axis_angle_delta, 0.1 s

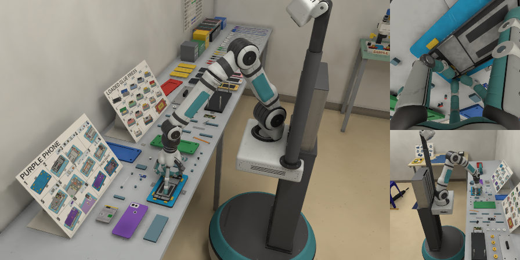R 447 297 14, 10 -1 -99, 99 -5 10, 19, tips 0 -14 127, 111 -36 131, 11 15 133, -12 15 133, -113 -37 129. Base. Camera 19 1341 1033, 23 -79 -57, -96 -29 1

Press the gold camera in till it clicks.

position: 0.0 -0.2 -1.3; rotation: -0.98 0.06 0.18 0.3; gripper: 2.2; thumb: 0.0 -0.6 0.7; index: 0.2 -0.1 -0.2; middle: 0.0 0.0 0.0; ring: 0.0 0.0 0.0; little: 0.0 0.0 0.0
base: 0.0 0.0 0.0
